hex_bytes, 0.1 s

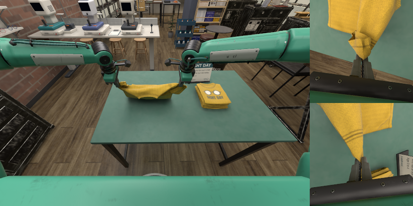R 149 392 488, 0 97 25, 0 -25 97, 3. L -216 398 490, 0 97 25, 0 25 -97, 4. Base. Head 0 49. Camera 578, 0 75 66, 100 0 0

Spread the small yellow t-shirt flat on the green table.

80371486785E805800FFF7FF8E786079E8017FFFFF800800800800800
